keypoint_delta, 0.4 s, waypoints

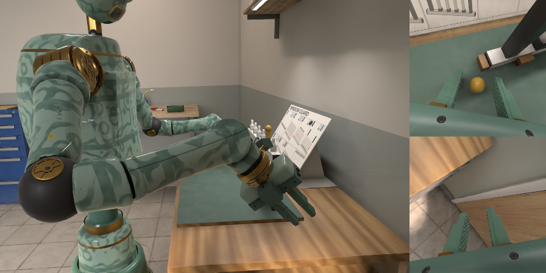R 182 287 512, 68 73 4, 71 -65 -28, 28. L 157 410 1256, 59 75 -31, -47 0 -88, 46. Base. Camera 455, -1 23 97, 100 3 0

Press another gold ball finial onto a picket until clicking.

R500500500 L500504501519499534482499464 B500500500
